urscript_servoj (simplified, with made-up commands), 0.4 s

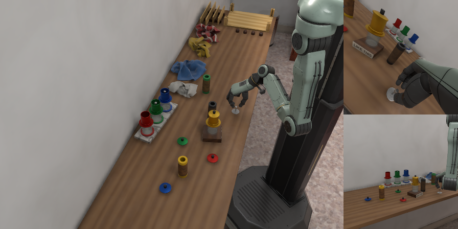R joints 106 -18 124 33 -89 -61, 116 -305 909, 0 0 -100, 75 -66 0, 21, tips 19 36 149, 31 76 150, 8 77 150, -13 48 80. Torso joints 765. Base. Camera 1110 680 2180, -35 -62 -70, -86 52 -3
servoj([1.8564, -0.3127, 2.1645, 0.5817, -1.5495, -1.0627])
rq_move(208)
set_thumb([0.019, 0.036, 0.149])
set_index([0.031, 0.076, 0.150])
set_middle([0.008, 0.077, 0.150])
set_ring([-0.013, 0.048, 0.080])
set_torso([0.765])
set_base([0.000, 0.000, 0.0000])

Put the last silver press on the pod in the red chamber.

servoj([1.8508, -0.3198, 2.1156, 0.5742, -1.4981, -1.0841])
rq_move(244)
set_thumb([0.019, 0.045, 0.149])
set_index([0.031, 0.067, 0.150])
set_middle([0.008, 0.069, 0.150])
set_ring([-0.013, 0.048, 0.079])
